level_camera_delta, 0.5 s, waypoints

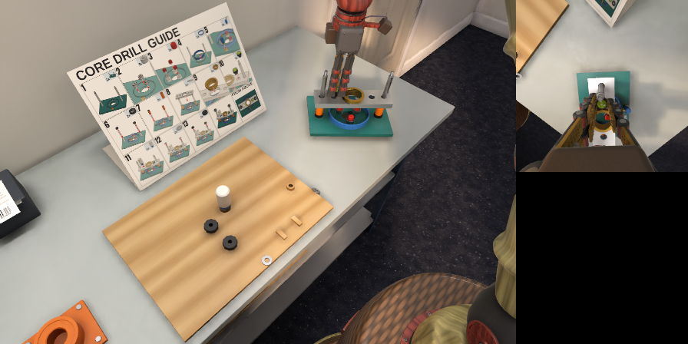R 195 582 744, -1 100 0, 2 0 100, 22. Camera 700, -1 78 62, 100 1 0

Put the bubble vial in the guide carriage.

R500511501500500500511
